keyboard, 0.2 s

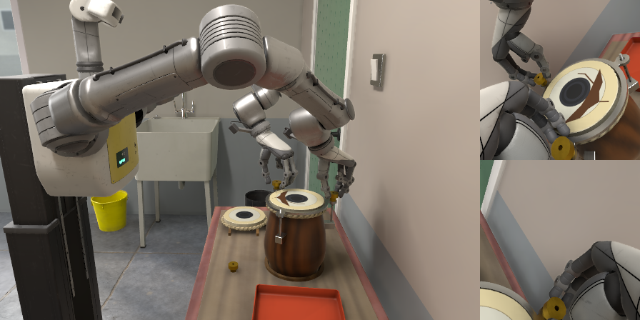R 249 357 896, 1 100 0, 88 -1 47, 21, tips 16 33 134, 26 71 135, 7 69 135, -11 47 60. L 104 359 991, -1 100 2, -85 -2 53, 35, tips 14 -25 134, 26 -76 135, 7 -76 135, -11 -43 69. Base. Camera 595, 0 28 96, 100 1 0

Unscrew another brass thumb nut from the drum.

R> w1 x15 thumb 0 1 -1 index 0 -1 0 middle 0 -1 0 L> d12 r1 w11 e11 thumb 0 0 1 index -1 0 0 ring 0 0 1
